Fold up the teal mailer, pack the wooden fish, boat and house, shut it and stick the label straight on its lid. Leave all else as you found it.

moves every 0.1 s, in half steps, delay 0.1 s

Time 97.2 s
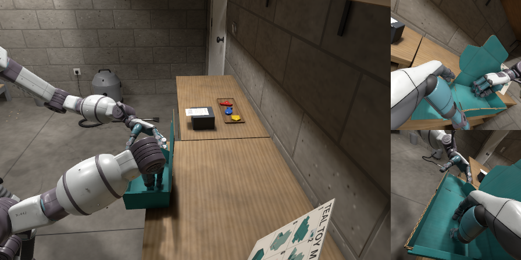C531 R465671437497600497508503600025t521535653i530580655m506581655e370648374 L450665487506536407400500494119t521514652i530370654m506370655e317656585

hold
Rm499504502 Li500501500
hold
Lt500497501i499503501
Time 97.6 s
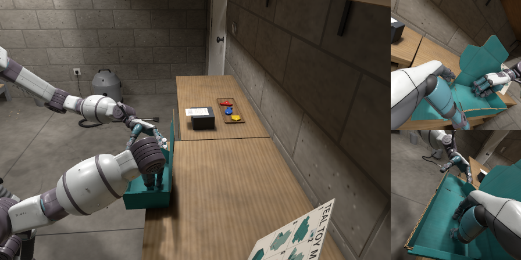C531 R465671437498600497508503600026t521535653i530582654m506581654e370648374 L450665487506536407400500494119t521514652i530371654m506370655e318657585

Lt500491502i499502501m500504500
Ri500507502 L506504499t500488502m500507500
L508504499500502500500t500487501m500510500
L510502497500504500500t500489500i500499500m500510500
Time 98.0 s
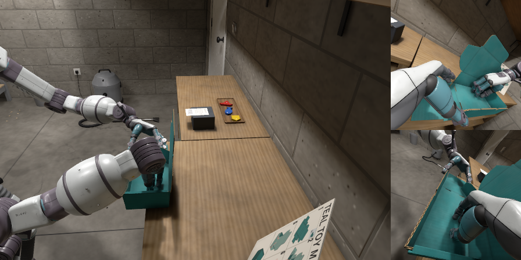C531 R465671437497600497508503600026t521535653i530581654m506581654e370648374 L450665487506536407400501494106t522502654i529372654m506377655e318657585

L510502497t500495500m500510500
L508502499500504503500t500506500m500510500
L507504498t500504500i501500500m500499500
Ri500506502 L508502499500504500500t500492500i500504501m500499500
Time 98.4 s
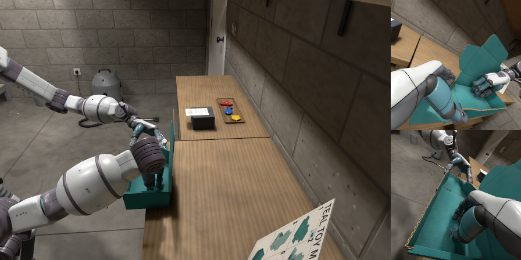C531 R465671437497600497508503600026t521535653i530581655m506581654e370648374 L451665486503536407400500496102t522503654i530373654m506387655e320656584

L507502498i500503501
L508502499500502500500
Rm500504502 L508504499
Ri501506501 L508502499500504500500i500502501m500501500
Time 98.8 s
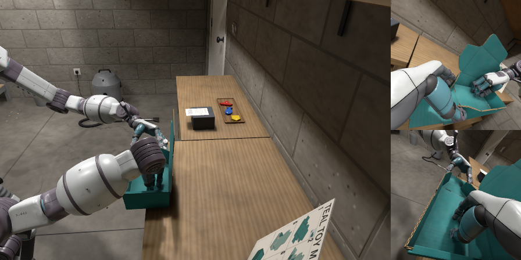C531 R465671437497600497508503600026t521535653i529581655m506581655e370648374 L452665486502536407400500498093t522494654i529376655m506385655e321656584

L508502499
L510502497
L508504496t500497500i501501500m500501500
L506504495
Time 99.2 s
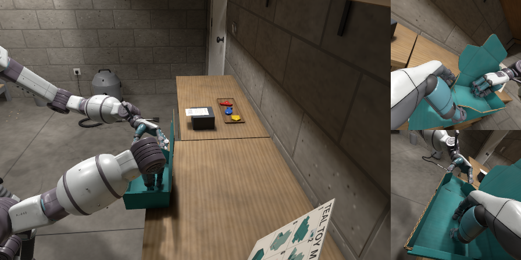C531 R465671437497600497508503600025t521535653i530581655m506581654e370648374 L453665486501536407400500499091t522494654i529378656m506385655e322656583

L505504494m500502500
L506502492502498501500t500497500i500501500
L506502492
L506502492500498500500t500497500i500502500m500501500
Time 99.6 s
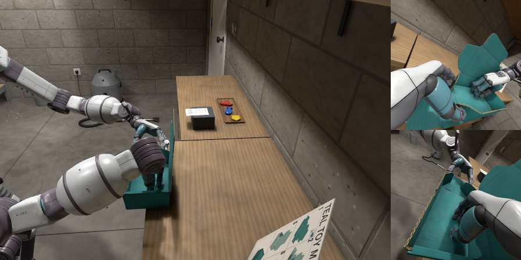C531 R465671437497600497508503600025t521535653i530581655m506581654e370648374 L454665485502537407400500498088t521492654i529379656m506387655e323656583

L506504492500496500500m500502500
Ri500506502 L504504491500494500500t500497500
L503504490500492500500t500496500
L504504488500488500500t501496500i500501500m500501500
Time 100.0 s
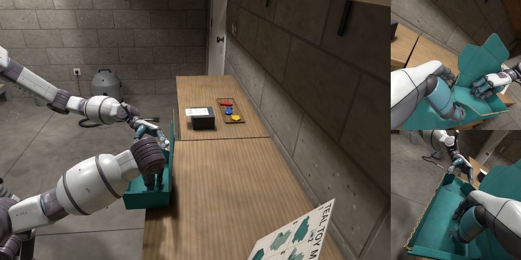C531 R465671437497600497508503600025t521535653i530581655m506581655e370648374 L454665484505537407400500494085t521490653i529380656m506389655e322657582

L502504487499486502500i500502500m500502500
R500526500 L504504485500484500500t501497500
Ri500505501 L507504480i500503500m500502499e496512485
L513506472500502500500t501497500m500502499e517498490
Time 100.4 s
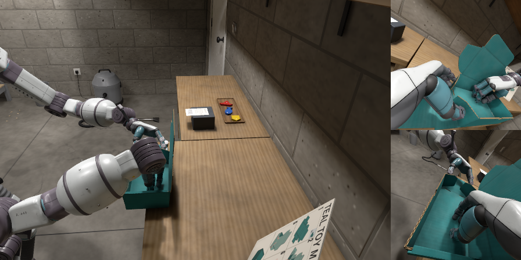C531 R465671437497600497508503600025t521535653i530581655m506581655e370648374 L455665482514536408401500485080t521487653i529382655m506391655e320659580

Rm500505502 L517506468499508502500t501497500m500502500e530492490
L517510465499508502500t501495500i501502500m500502500
L515508461500506500500t501494500i501503500m500503500
Ri500506501 L511506458t500494500i500504500m500503500
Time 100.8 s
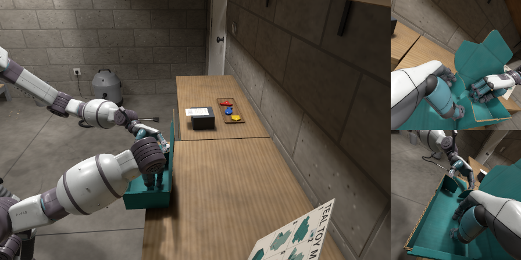C531 R465671437497600497508503600025t521535653i530580655m506580654e370647374 L457666475509536407400500490072t521482653i530386655m506394654e325659577

L510504457t500494499i500505500m500504500
L507504458t500493499i500505500m500505500
L506504469t501493499i500505500m500505500
L504504485t501493500i500506500m500505500
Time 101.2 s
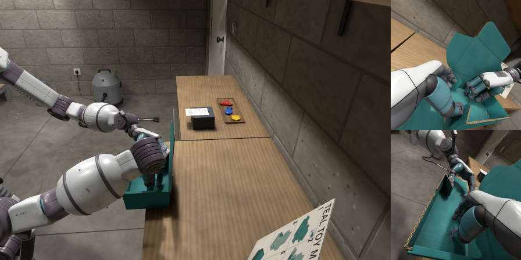C531 R465671437497600497508503600026t521535653i530581655m506581654e370648374 L458666468509536407400500491059t521475652i529391655m506400654e327661572

Lt501492499i500507499m500505499
Lt500492499i500507499m500505499
Ri500505501 Lt500491498i500507499m500506499
L504502498t500495499i500506500m500504500
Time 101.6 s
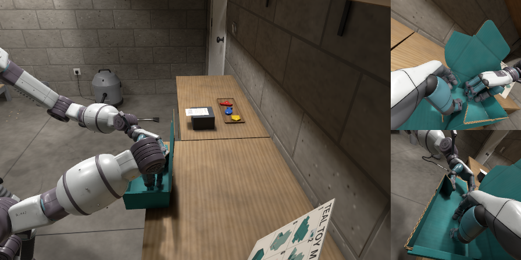C531 R465671437497600497508503600026t521535653i530581655m506581654e370648374 L458666467509536407400500490038t522463651i529401654m506408653e328661571

Lt500506501i501500500m500498501
Rm499506502 L504502495t499521503i500493501m500489502
Lt499527502i500490500m500486501
L504504495t500523501m500486501
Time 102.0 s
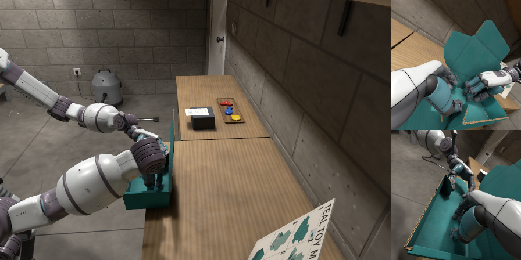C531 R465671437497600497508503600026t521535653i530581654m506581654e370648374 L458666466509536407400500491059t521479653i530397655m506401654e328661570

Lt500517500m500489500
Ri500504501 L504504505t500512500m500492500
L501504521m500493500
Rm500505503 L500504543
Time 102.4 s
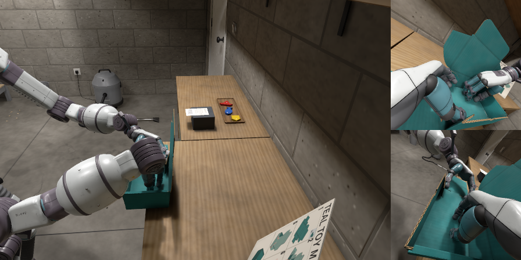C531 R465671437497600497508503600026t521535653i530582654m505581654e370648374 L458666466509536407400500490079t521494653i530394654m506395655e328662570

L499504567t500499500i500501500m500499500
L496502582502500501500t500491500i500504500m500504500
Ri500503502 L493498582506500499500t500483500i500509500m500508499
L490494570515498496500t501479499i500512500m500508499
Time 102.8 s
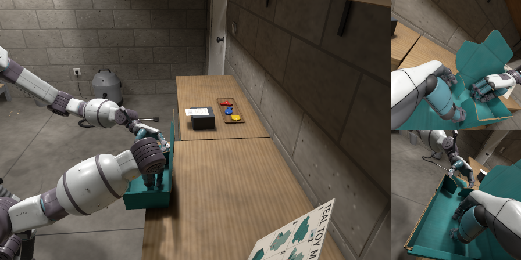C531 R465671437497600497508503600025t521535653i530581654m506580654e370648374 L456666481509537408400500490074t522490653i530397654m506394655e324658579

L486490545525498494500t500503500i500496500m500498500
L483488525533498493500
L482486517536498492500
L484486515537496491500
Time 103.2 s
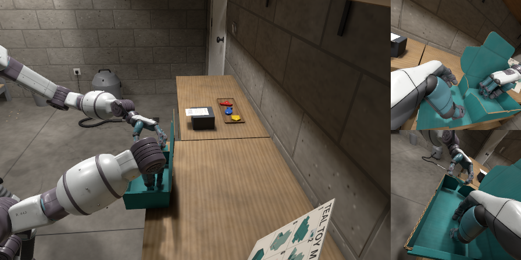C531 R465671437497600497508503600025t521535653i530580655m506581655e370648374 L453664490513553416401507489072t521487653i530396655m506395654e320653588

Ri500504500m500506502 L484486518537496491500e496490515
L484486518539496492500e501488516
L485486516539496492500
L486488512533498493500
